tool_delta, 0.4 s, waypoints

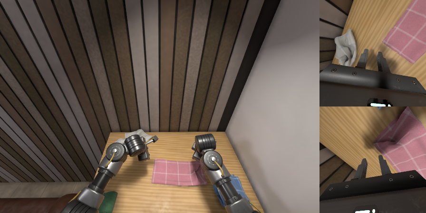R 217 694 450, 10 94 33, -52 33 -78, 34. L -73 688 467, 17 88 45, 28 40 -88, 27. Base. Head 0 38. Camera 1610, 0 62 79, 100 0 0

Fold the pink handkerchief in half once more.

R494510496503500468500 L483496489504501485503 B500500500
